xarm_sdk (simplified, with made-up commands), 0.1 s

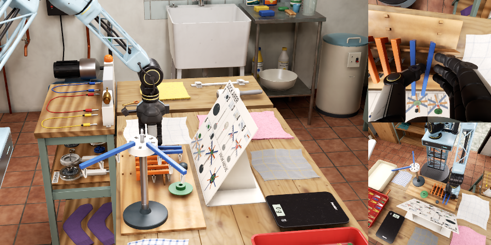R 630 351 870, 0 6 -100, 0 100 6, 19, tips 0 -22 176, 30 20 178, 0 20 178, -30 20 178. Camera 499 -1281 1714, 14 90 -42, 99 -15 0
arm.set_servo_cartesian([630.1, 351.1, 869.7, 176.7, -0.1, 179.9])
arm.set_gripper_position(105)
arm.move_thumb(0.0, -21.7, 175.8)
arm.move_index(30.3, 20.0, 178.0)
arm.move_middle(0.0, 20.4, 177.7)
arm.move_ring(-30.3, 19.9, 178.5)

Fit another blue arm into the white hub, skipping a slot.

arm.set_servo_cartesian([629.8, 352.9, 865.1, 176.6, -0.1, 179.9])
arm.set_gripper_position(104)
arm.move_thumb(0.0, -21.5, 175.8)
arm.move_index(30.3, 20.2, 178.0)
arm.move_middle(0.0, 20.5, 177.7)
arm.move_ring(-30.3, 19.3, 178.4)
